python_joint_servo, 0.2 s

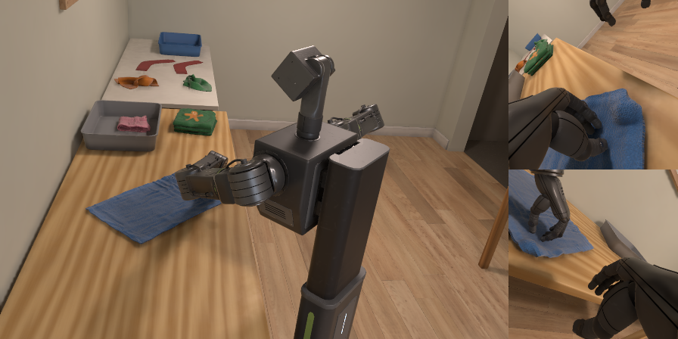R joints 62 88 -97 109 -133 7 -148, 459 -386 65, 23 8 -97, 91 34 24, 44, tips 13 11 105, 18 67 106, 3 68 106, -11 68 102, -23 70 92. L joints 63 -10 -90 55 52 -44 22, 518 -208 17, 0 1 -100, -61 79 1, 14, tips 12 -26 105, 17 -53 105, 3 -53 105, -11 -54 102, -23 -55 92. Torso joints 739. Base. Camera -528 1046 964, 51 -73 -46, -78 -61 10
right.servo_j([1.081, 1.545, -1.696, 1.900, -2.328, 0.124, -2.585])
right.gripper.move(0.044)
right.move_thumb(0.013, 0.011, 0.105)
right.move_index(0.018, 0.067, 0.106)
right.move_middle(0.003, 0.068, 0.106)
right.move_ring(-0.011, 0.068, 0.102)
right.move_little(-0.023, 0.070, 0.092)
left.servo_j([1.098, -0.169, -1.572, 0.968, 0.903, -0.767, 0.387])
left.gripper.move(0.014)
left.move_thumb(0.012, -0.026, 0.105)
left.move_index(0.017, -0.053, 0.105)
left.move_middle(0.003, -0.053, 0.105)
left.move_ring(-0.011, -0.054, 0.102)
left.move_little(-0.023, -0.055, 0.092)
torso.move(0.739)
base.move(0.000, 0.000, 0.000)

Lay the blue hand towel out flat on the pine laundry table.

right.servo_j([1.079, 1.544, -1.694, 1.901, -2.338, 0.125, -2.574])
right.move_thumb(0.013, 0.012, 0.105)
left.servo_j([1.098, -0.171, -1.572, 0.966, 0.902, -0.766, 0.386])
left.move_thumb(0.012, -0.026, 0.104)
left.move_little(-0.023, -0.056, 0.092)
base.move(0.000, 0.000, -0.001)
